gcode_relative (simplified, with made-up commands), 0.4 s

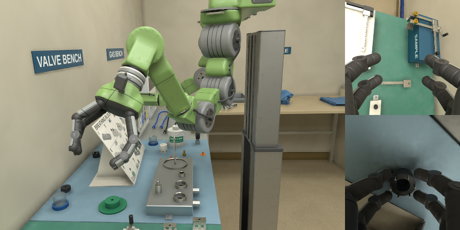R 553 -312 879, -1 0 -100, -78 -63 0, 30, tips 18 -23 147, 18 24 146, -18 24 146, -18 -24 146. L 365 691 1218, 33 55 -77, 92 -1 38, 61, tips 18 39 146, 18 -38 147, -18 -38 147, -18 39 147. Base. Camera 187 1145 1407, 7 -97 -25, -100 -6 -3

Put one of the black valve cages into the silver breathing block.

T1 G91 G1 X-0.5 Y0.3 Z-3.3 A0.0 B0.0 C0.0 S15.4
T1 M100 (thumb) 0.0 6.5 0.0
T1 M100 (index) 0.0 -5.9 0.0
T1 M100 (middle) 0.0 -5.9 0.0
T1 M100 (ring) 0.0 5.9 0.0
T2 G91 G1 X0.0 Y0.0 Z0.0 A0.0 B0.0 C0.0 S61.4
